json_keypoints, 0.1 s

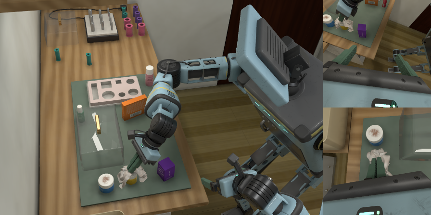R 680 -125 77, 58 -2 -82, -5 -100 -1, 3. L 485 119 207, -8 -75 -66, -99 12 -2, 110. Base. Camera 1017 597 1155, -38 -61 -70, -87 49 4
{"right": {"points": [611.0, -122.2, 175.3, 680.9, -113.2, 77.5, 679.8, -136.0, 77.3]}, "left": {"points": [494.1, 209.1, 285.4, 420.1, 126.7, 205.7, 549.2, 111.3, 207.7]}, "base": [0.0, 0.0, 0.000]}

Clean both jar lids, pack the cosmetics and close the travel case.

{"right": {"points": [622.0, -124.3, 173.7, 691.4, -114.3, 75.5, 690.1, -139.5, 75.3]}, "left": {"points": [494.6, 209.0, 285.2, 420.6, 126.6, 205.4, 549.7, 111.3, 207.4]}}
